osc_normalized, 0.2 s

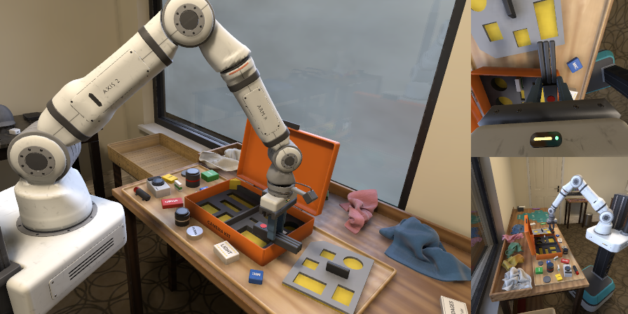R 338 -448 117, 0 0 -100, -96 29 0, 29. Camera -399 -601 645, 86 33 -39, 37 -93 5

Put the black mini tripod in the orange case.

[0.296, 0.220, -0.001, -0.005, 0.003, -0.035, 1.00]
